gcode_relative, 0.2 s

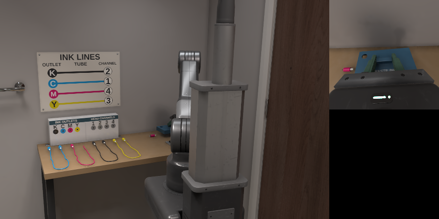R 811 -189 59, 82 20 -53, 23 -97 0, 43. Base. Camera -938 379 569, 93 -28 -23, -28 -96 2

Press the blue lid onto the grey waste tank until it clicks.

G91 G1 X-30.5 Y-4.0 Z27.3 A0.0 B0.1 C-0.9 S33.2
